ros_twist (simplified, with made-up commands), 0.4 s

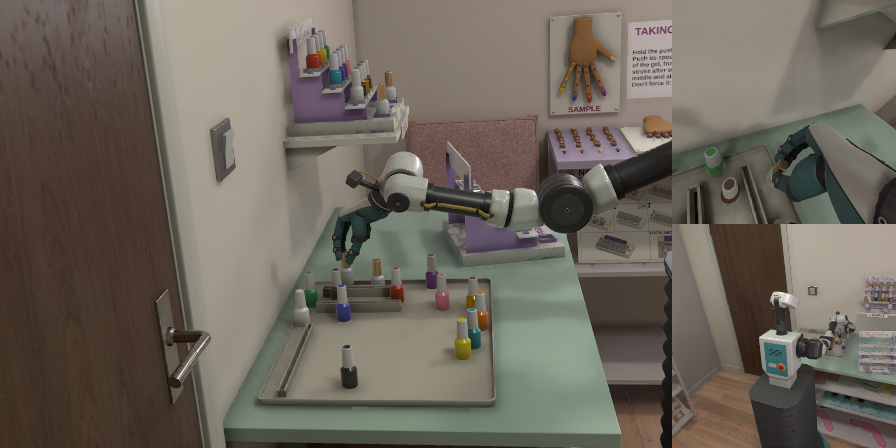R 780 -237 75, 26 22 -94, 68 -74 1, 11, tips 15 33 124, 24 59 125, 7 60 125, -10 40 60, -21 40 54. Base. Camera 484 1394 691, 18 -93 -31, -98 -16 -8

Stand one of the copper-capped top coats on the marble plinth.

twist: {linear: {x: 0.003, y: 0.000, z: 0.050}, angular: {x: 0.00, y: 0.00, z: 0.00}}
gripper: {position: 0.000}
thumb: {thumb_x: -0.002, thumb_y: 0.003, thumb_z: 0.001}
index: {index_x: 0.000, index_y: 0.000, index_z: 0.000}
middle: {middle_x: 0.000, middle_y: 0.000, middle_z: 0.000}
ring: {ring_x: 0.000, ring_y: 0.002, ring_z: -0.004}
little: {little_x: -0.002, little_y: 0.001, little_z: -0.006}
cmd_vel: {linear: {x: 0.000, y: 0.000}, angular: {z: 0.000}}
